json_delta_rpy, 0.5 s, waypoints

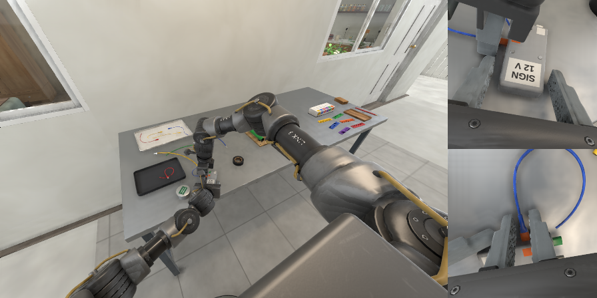R 627 -211 16, 6 9 -99, 83 -56 0, 16. L 569 -221 18, 69 -47 -56, -56 -83 0, 60. Camera 124 -42 645, 66 -37 -65, -49 -87 0

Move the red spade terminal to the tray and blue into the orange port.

{"right": {"position": {"x": 6.2, "y": -10.5, "z": 60.0}, "grip": 0.29}, "left": {"position": {"x": -16.0, "y": 21.7, "z": 43.6}, "rotation": {"roll": 0.0, "pitch": 0.0, "yaw": -0.1}, "grip": 0.60}}
